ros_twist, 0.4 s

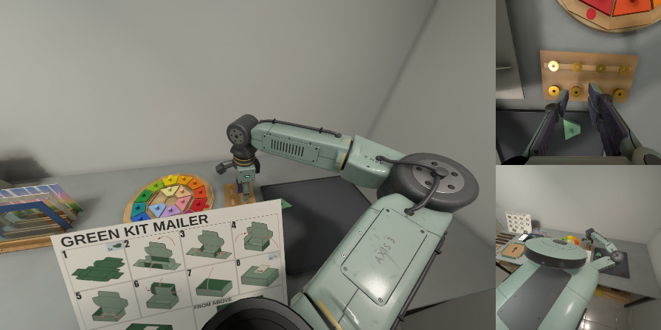R 643 73 886, 0 1 -100, 95 33 0, 34. Base. Camera 240 11 1354, 76 10 -64, 12 -99 0

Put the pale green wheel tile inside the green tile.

twist: {linear: {x: 0.040, y: -0.215, z: -0.016}, angular: {x: -0.02, y: -0.01, z: 0.55}}
gripper: {position: 0.034}
cmd_vel: {linear: {x: 0.000, y: 0.000}, angular: {z: 0.000}}
